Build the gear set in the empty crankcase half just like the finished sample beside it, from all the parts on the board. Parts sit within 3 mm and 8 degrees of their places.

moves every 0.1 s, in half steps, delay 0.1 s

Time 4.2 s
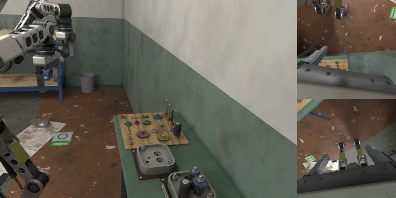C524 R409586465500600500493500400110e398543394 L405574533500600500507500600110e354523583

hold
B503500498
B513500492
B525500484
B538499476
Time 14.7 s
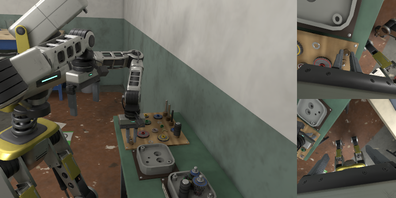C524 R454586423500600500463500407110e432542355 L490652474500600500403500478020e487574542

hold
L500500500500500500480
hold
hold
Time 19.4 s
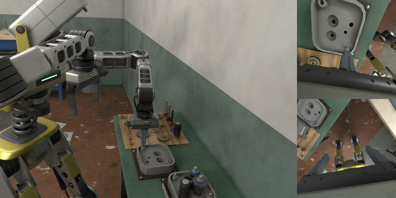C524 R454586423500600500463500407110e432541355 L503641456500600500403500477000e494570526

L500524502
L497530503
L499538506
L496542507
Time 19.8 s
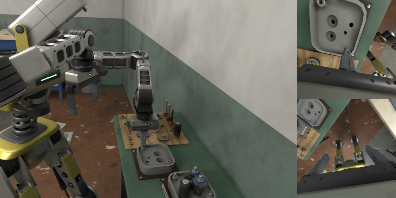C524 R454586423500600500463500407110e432541355 L503643456501600500403501477000e494571526

L496542507
L496546507
hold
hold
L499526506
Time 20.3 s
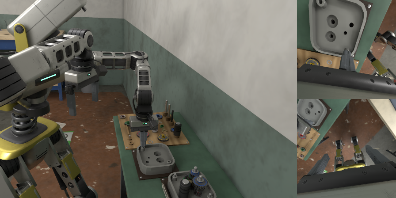C524 R453586423500600500463500407110e432541355 L503644456502600499403502478000e494572526

L499506504
L492492515
L482480533
L464474559
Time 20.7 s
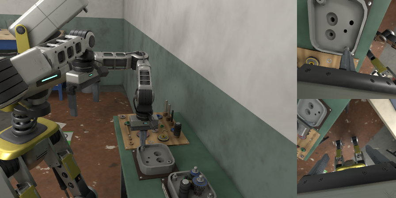C524 R454586422500600500463500407110e432541355 L502643458500600500403500478000e494572527

Re498498500 L450482583e462484586
L445502596e451494595
L446520592500500502520e447508588
L459534569e457514562
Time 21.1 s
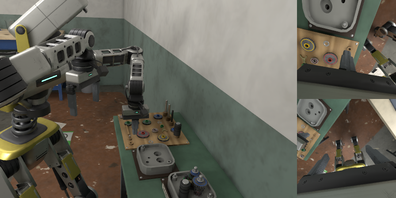C524 R454586423500600500463500407110e431541355 L492641475501600500403500477000e486569543

L476538542
L489526520
hold
hold
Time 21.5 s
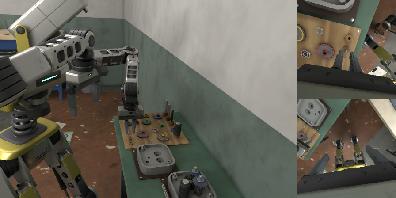C524 R454586423500600500463500407110e431541355 L487647483500600500403500477020e479572553

hold
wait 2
L500514500
L500528500
L500528500
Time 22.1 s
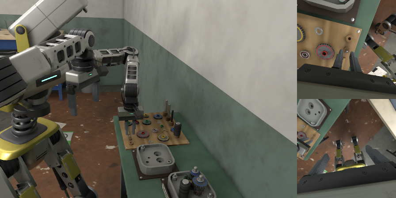C524 R454586423500600500463500407110e431541355 L487649483500600500403500477020e480572552

L500520500
hold
L500504500
hold
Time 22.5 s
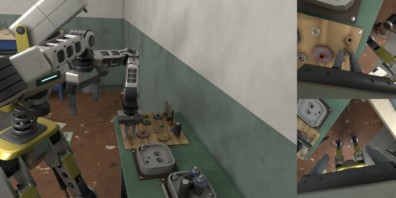C524 R454586423500600500463500407110e431541355 L487652483500600500403500477020e480574552

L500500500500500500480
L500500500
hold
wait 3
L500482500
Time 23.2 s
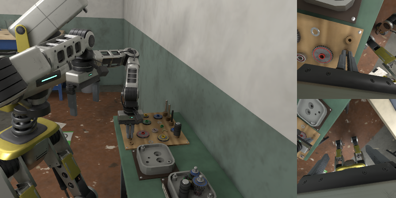C524 R454586423500600500463500407110e431541355 L487652483500600500403500477006e480574552

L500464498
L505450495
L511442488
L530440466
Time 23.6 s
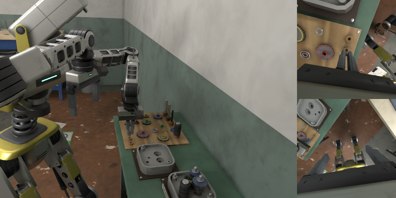C524 R454586423500600500463500407110e431541355 L488646483500600500403500477008e480572552

L550444442e540468444
L567460423e549472421
L576478413500500498500
L579496407
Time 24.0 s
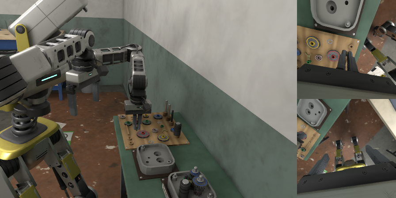C524 R454586423500600500463500407110e431541355 L495635474499600500403499477006e487566542

L581506406
L581518408
L580522410
L573526416
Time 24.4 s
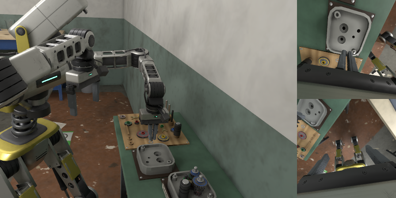C524 R454586423500600500463500407110e431541355 L514635452499600500403500477006e495567521

L564528427
L550526446
L535522465
L518514484
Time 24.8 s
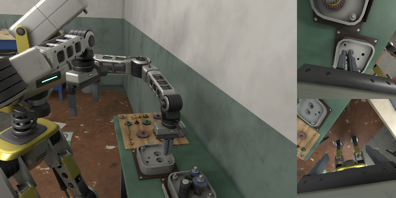C524 R454586422500600500463500407110e431541355 L528640437499600500403499477006e497572501

hold
hold
L500502502
hold
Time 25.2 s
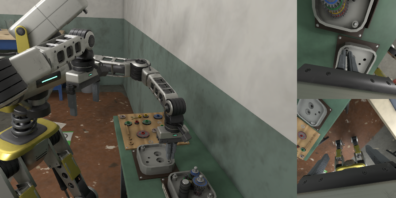C524 R454586423500600500463500407110e431541355 L530642435500600500403500477006e496574497

hold
L500506500
L500512498
L500516498
L500514500
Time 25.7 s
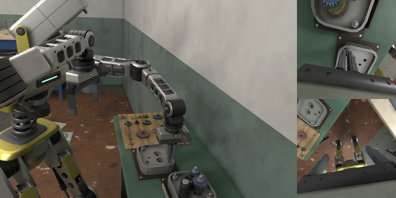C524 R454586423500600500463500407110e431541355 L530643434500600500403500477006e496574497

L500508500
hold
hold
L500510500
L500514500500500500510
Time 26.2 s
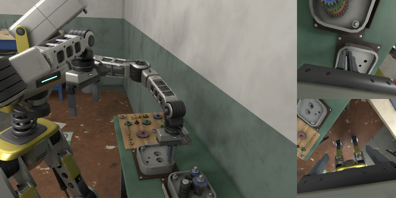C524 R454586423500600500463500407110e431541355 L530644434500600500403500477006e496575497

L500514500500500500509
hold
hold
L500496500
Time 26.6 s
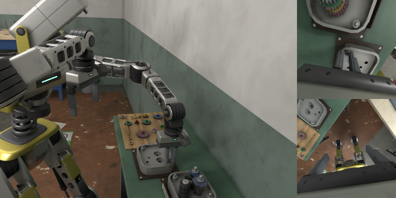C524 R454586422500600500463500407110e431542355 L530646434500600500403500477015e496576497

L500480500
L500466500
L500472500
hold
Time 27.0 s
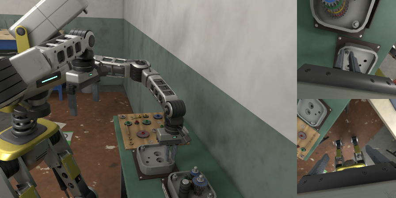C524 R454586423500600500463500407110e431541355 L530642434500600500403500477015e496574497

hold
L500502500500500500484
hold
hold
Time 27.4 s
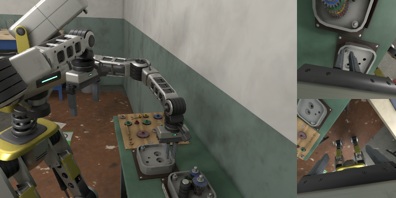C524 R454586423500600500463500407110e431541355 L530641434500600500403500477015e496573497

hold
hold
L500510500
L500520500
L500526502
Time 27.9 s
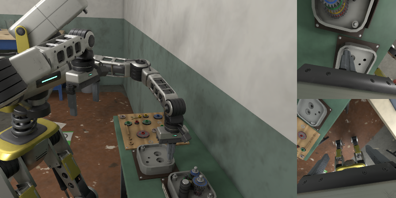C524 R454586423500600500463500407110e431541355 L530642434500600500403500477000e496574497

L499536504
L499548506
L496552507
L496554509
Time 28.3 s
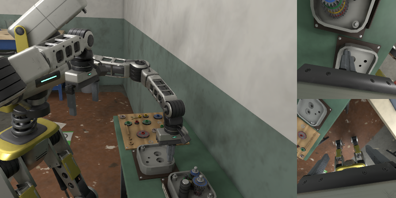C524 R453586423500600500463500407110e431541355 L530644434501600499403501477000e496575497

L496556509
L496558509
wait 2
L499532506
L499508504
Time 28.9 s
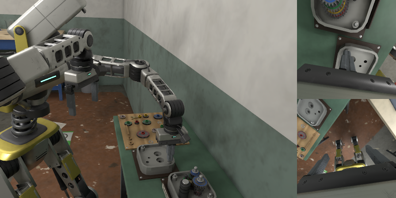C524 R453586423500600500463500407110e431542355 L530644434502600498403502477000e496575498

L497494514
L495484532501498502500
L490478561500494500500e504472564
L483482591500488500500e498474596
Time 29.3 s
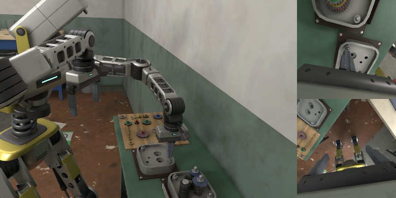C524 R454586423500600500463500407110e431542355 L529642439500600500403500476000e497574500

L480490610500484500500
L478496620500480502540
L477500624500478500540
L477504624500476500527
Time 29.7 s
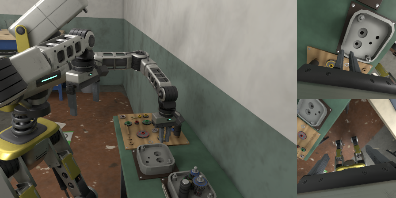C524 R454586423500600500463500407110e431541355 L525640463500600500407500464031e495570523

L478512622500478502500
L480518621501478502500
L480528612502482500500
L481532598502486500500
